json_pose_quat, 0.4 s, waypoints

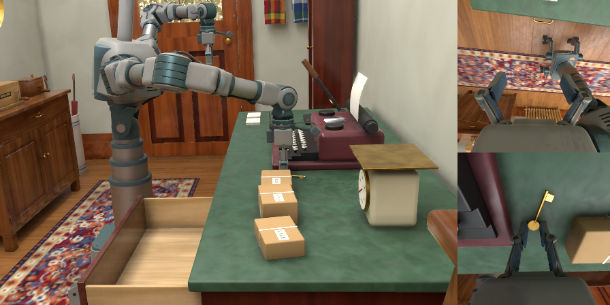R 562 -407 775, 0 -1 -100, -6 -100 1, 22. L 321 339 1021, 0 0 -100, 0 -100 0, 96. Base. Camera 445 -1737 1229, -3 96 -28, 100 2 -5
{"right": {"position": [0.562, -0.407, 0.775], "rotation": [0.003, 1.000, -0.029, -0.001], "gripper": 0.022}, "left": {"position": [0.321, 0.339, 1.021], "rotation": [0.001, -1.000, 0.002, 0.000], "gripper": 0.096}, "base": [0.000, 0.000, 0.000]}

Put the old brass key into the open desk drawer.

{"right": {"position": [0.560, -0.408, 0.792], "rotation": [0.003, 1.000, -0.030, -0.002], "gripper": 0.000}, "left": {"position": [0.322, 0.339, 1.021]}}
